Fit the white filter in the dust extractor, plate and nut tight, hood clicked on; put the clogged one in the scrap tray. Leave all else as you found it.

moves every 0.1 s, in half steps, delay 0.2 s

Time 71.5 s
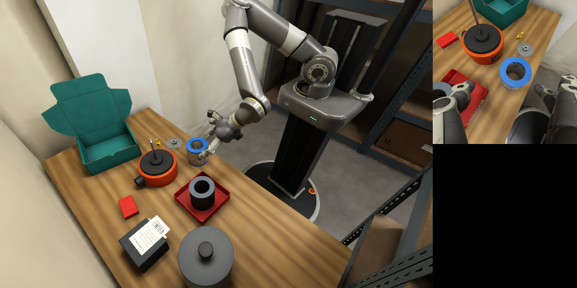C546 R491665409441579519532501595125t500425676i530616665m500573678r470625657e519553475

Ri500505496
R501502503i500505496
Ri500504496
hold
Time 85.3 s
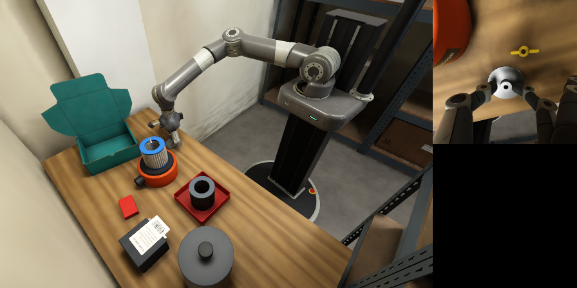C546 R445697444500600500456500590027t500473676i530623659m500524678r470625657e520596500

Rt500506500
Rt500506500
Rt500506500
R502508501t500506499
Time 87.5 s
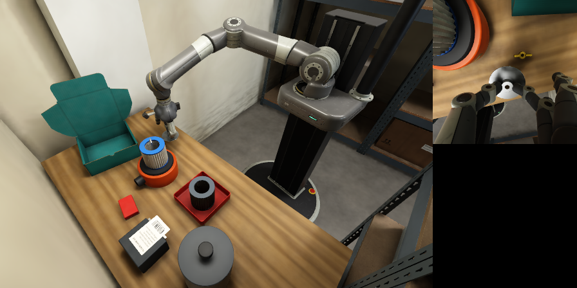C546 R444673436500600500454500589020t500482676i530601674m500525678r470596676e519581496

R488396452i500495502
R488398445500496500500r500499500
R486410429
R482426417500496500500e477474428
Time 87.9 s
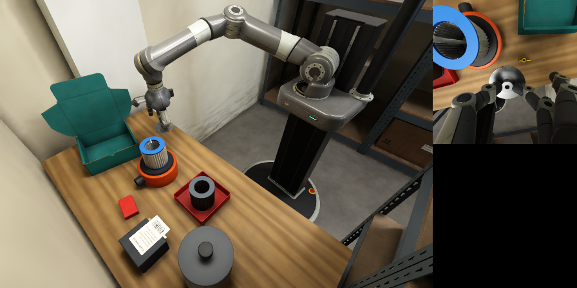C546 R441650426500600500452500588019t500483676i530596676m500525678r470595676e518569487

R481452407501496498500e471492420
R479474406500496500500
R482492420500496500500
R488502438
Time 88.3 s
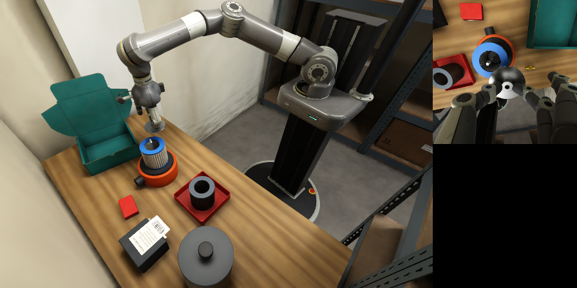C546 R437638406500600500449500586019t500483676i530595676m500525678r470594676e512566470

R492510464
R497514486
R498510499
R500504500
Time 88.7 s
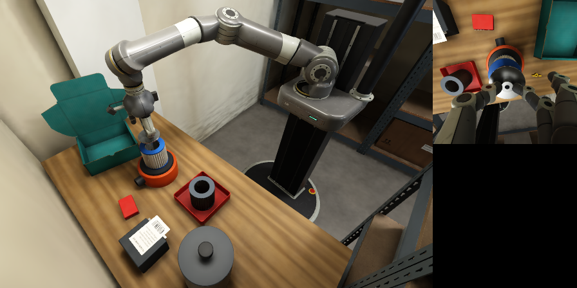C546 R435640397501600501448500586019t500483676i530595676m500525678r470594676e509568462

hold
hold
hold
R500502496
R503506492
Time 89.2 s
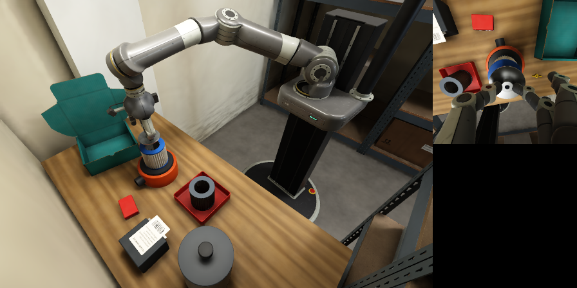C546 R435640397501600500449500586019t500483676i530595676m500525678r470594676e509568462

R503510492
R502510497
R500510500
R500510500
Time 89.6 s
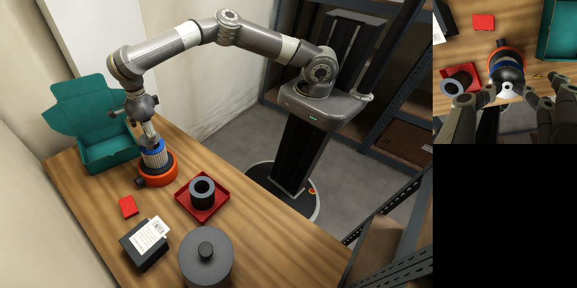C546 R435642396501600500449500586019t500483676i530595676m500525678r470594676e509569461

R501508498
hold
hold
hold
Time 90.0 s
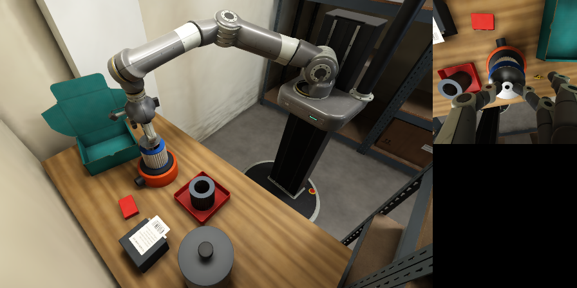C546 R436644396501600500449500586019t500483676i530595676m500525678r470594676e508569461

hold
R500512500
R500526500
R500532500
R500528500
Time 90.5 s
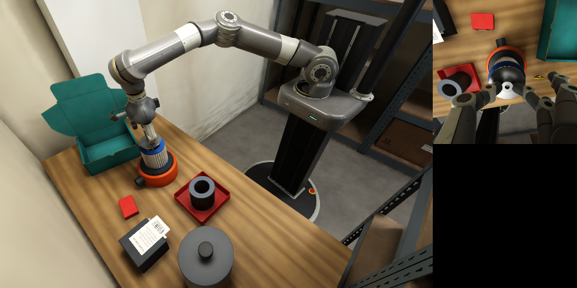C546 R436646396501600500448500586019t500483676i530595676m500525678r470594676e508571462

R500530500
hold
hold
hold
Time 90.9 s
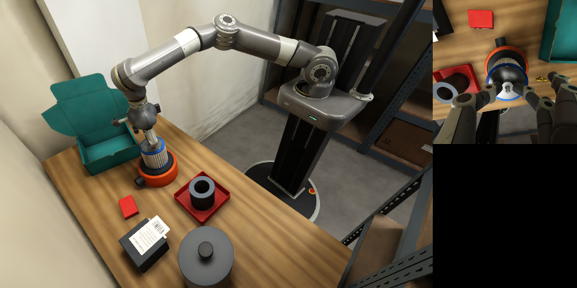C546 R436650396501600500448500586019t500483675i530595676m500525678r470594676e508573462

R498500499t500510496i500499500m500482494
Rt500504499i500499500m500494499
Rt500499500i500501500m500501500
Rt500498500i500501500m500502500
Rt500497500m500503500
Rt500496500m500503500
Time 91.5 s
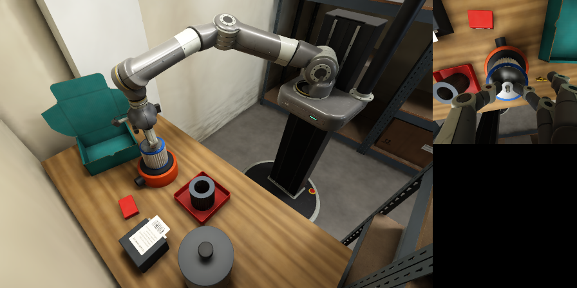C546 R435650396500600500449500586024t500481676i530596676m500528678r470594676e508573462

Rt500481500i500514492m500512500r500514493
Ri500517491m500515499r500517491
Rt500483500i500516490m500515499r500517490
Rt500492500i500515489m500508500r500516489
Rt500498500i500513490m500497500r500513490
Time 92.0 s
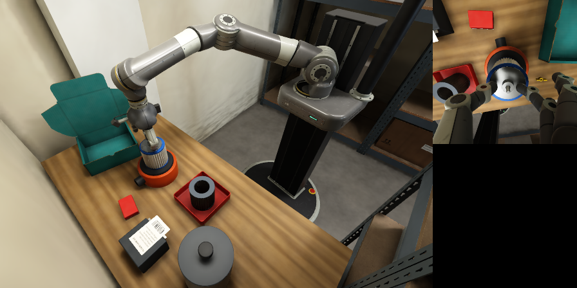C546 R435650396500600500448500586050t500466676i530609669m500540678r470608670e508573462

R502496501i500509493m500493501r500510492
Ri500505496m500492500
R500496500
Rm500497500r500502499
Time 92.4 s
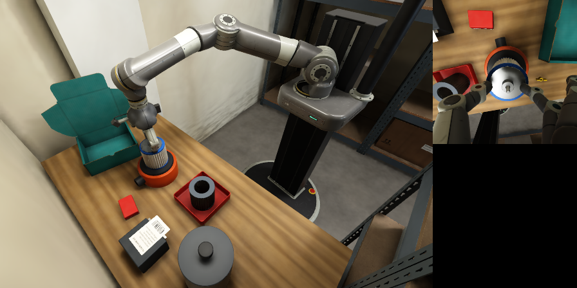C546 R436650396500600500448500586055t500462676i530623659m500539678r470622659e508572462

Ri500501499
hold
R500496500t500496500m500504500
R500482500t500493500m500507500e502498501
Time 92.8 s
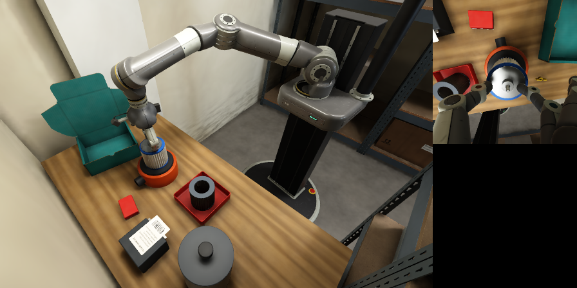C546 R436650396500600500448500586051t500462676i530624657m500536678r470625657e508572462

R501466503
R496460517t500496500
R492460535500498500500
R485466564
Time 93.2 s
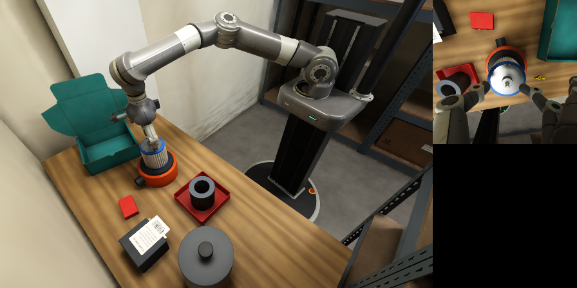C546 R435644397500600500448500586063t500456676i530625657m500542678r470625657e509570463

R482474588500496500500
R480496594499496502500
R480522587500496500500e510524551
R483558572500496500500
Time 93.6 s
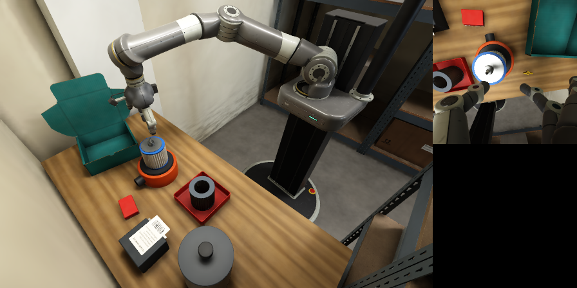C546 R432639414499600500446500584063t500456676i530625657m500542678r470625657e512568472

R486588560500496500500
R489604555
R489608550500496500500
R489608547e498572525
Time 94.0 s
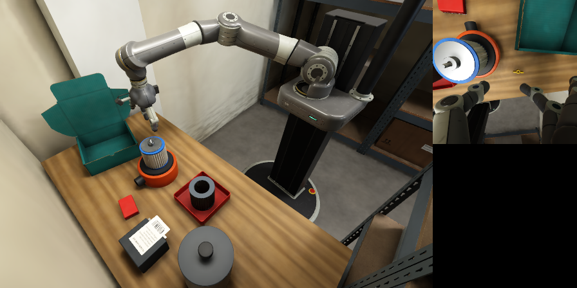C546 R428656428500600500444500583063t500456676i530625657m500542678r470625657e512578481

R490606546502498501500
R491592540501498503500
R493576533499498502500
R494554525499498502500
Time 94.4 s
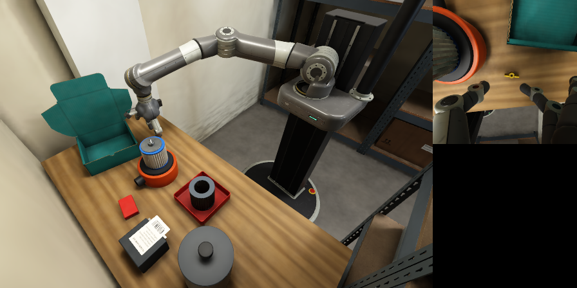C546 R426678438500600500442500581063t500456676i530625657m500542678r470625657e512593485

R496534514
R498516506
R501504503
hold
